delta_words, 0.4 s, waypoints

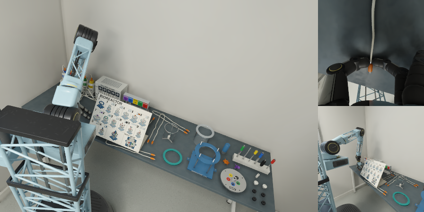R -476 1212 1231, 7 100 1, 99 -7 11, 4, tips 0 -15 157, 30 122 159, 0 13 160, -30 124 158. Base. Camera 2015, 11 62 78, 98 -17 0

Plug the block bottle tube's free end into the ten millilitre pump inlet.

R right 2 down 3 tipaway 0 close 4t500501500i500500499m500493498r500500500 B500500500
